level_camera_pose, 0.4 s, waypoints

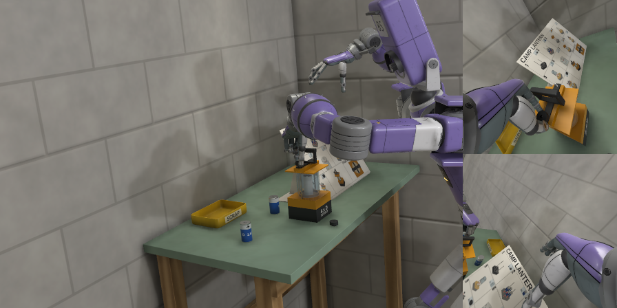R 323 252 1970, -34 94 1, -94 -34 2, 96, tips 15 -12 123, 21 106 124, 4 106 125, -13 107 122. L 169 443 1673, -1 100 0, 19 1 -98, 11, tips 15 -28 125, 15 -65 126, 6 -43 74, -10 -40 66. Base. Camera 643, -2 23 97, 99 11 0
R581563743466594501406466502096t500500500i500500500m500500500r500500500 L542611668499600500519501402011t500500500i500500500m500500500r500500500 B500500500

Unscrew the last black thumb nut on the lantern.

L542611668500600500572500431000t502486495i501512495m500500497r500500497
